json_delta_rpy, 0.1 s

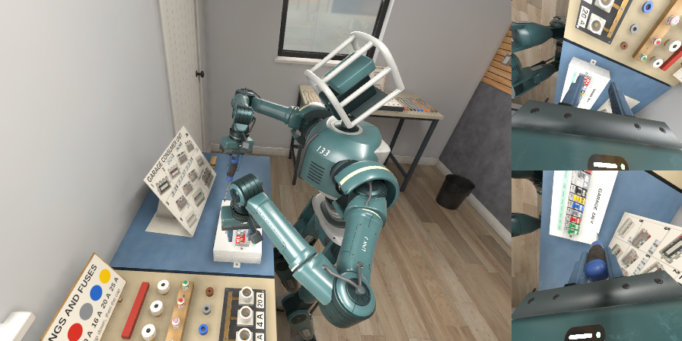R 386 -94 266, 17 7 -98, 92 34 18, 29. L 392 212 241, 2 -19 -98, 100 0 2, 46. Base. Camera 473 729 847, -17 -80 -58, -98 17 6

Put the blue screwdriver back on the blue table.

{"right": {"position": {"x": 7.2, "y": 10.4, "z": 0.4}, "rotation": {"roll": 1.1, "pitch": -2.0, "yaw": 8.0}, "grip": 0.00}, "left": {"position": {"x": 0.0, "y": -24.0, "z": 0.8}, "rotation": {"roll": -4.9, "pitch": 0.0, "yaw": -0.2}}}
